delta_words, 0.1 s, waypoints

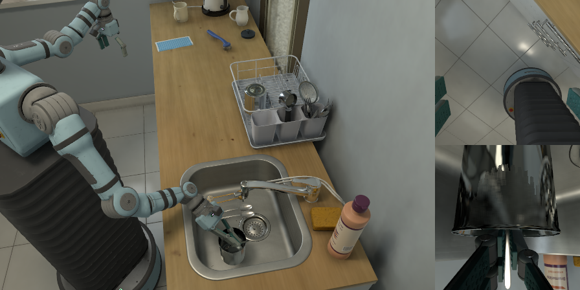R 11 1071 533, 69 53 -50, 58 0 81, 4. L -490 825 1320, 0 100 0, 81 0 -58, 120. Camera 1189, -3 74 67, 100 5 0

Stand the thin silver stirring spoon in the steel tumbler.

R right 0 tipaway 1 open 10 L right 0
